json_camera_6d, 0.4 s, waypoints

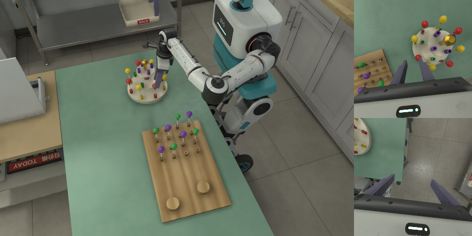R -130 -614 1642, 0 62 79, -29 -75 59, 128. L -94 -169 1386, -23 60 77, -7 -80 60, 40. Base. Camera 1148, 0 -62 -79
{"right": {"position": [-0.130, -0.614, 1.642], "rotation": [-0.958, 0.228, -0.176, -0.288, -0.754, 0.591], "gripper": 0.128}, "left": {"position": [-0.094, -0.169, 1.386], "rotation": [-0.970, -0.081, -0.228, -0.074, -0.796, 0.600], "gripper": 0.040}, "base": [0.000, 0.000, 0.000]}

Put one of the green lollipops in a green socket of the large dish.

{"right": {"position": [-0.129, -0.614, 1.642], "rotation": [-0.958, 0.228, -0.176, -0.288, -0.754, 0.590], "gripper": 0.128}, "left": {"position": [-0.011, -0.062, 1.304], "rotation": [-0.925, 0.065, -0.373, -0.291, -0.752, 0.591], "gripper": 0.040}, "base": [0.000, 0.000, 0.000]}
